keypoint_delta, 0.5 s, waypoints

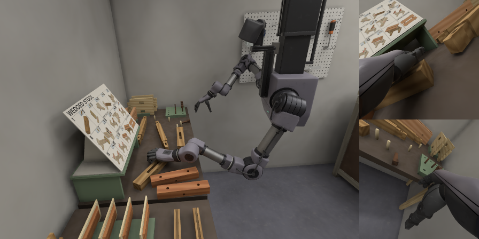R 161 567 1437, 0 100 0, -98 0 20, 96, tips 15 -12 123, 26 105 124, 5 106 125, -16 106 122, -40 102 103. L -156 623 838, -52 84 16, 80 54 -25, 0, tips 64 -96 80, 24 -80 105, 5 -84 111, -14 -78 106, -33 -68 91. Base. Camera 1416, -2 40 91, 100 5 0

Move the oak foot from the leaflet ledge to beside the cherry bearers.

R500500500t500500500 L498478504501501500501501500t500500500i500500500m500500501r500500500l500500499 B500500500
